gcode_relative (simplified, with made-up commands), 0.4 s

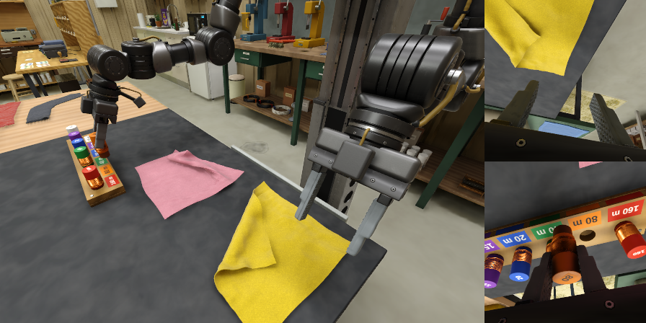R 638 -276 898, 43 -1 -90, 0 100 -1, 30. L 432 299 946, 49 6 -87, -11 99 0, 66. Base. Camera 635 387 1189, -48 -66 -57, -80 60 -2

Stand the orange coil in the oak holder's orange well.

T1 G91 G1 X34.5 Y27.0 Z-12.2 A0.6 B0.1 C1.7 S25.7
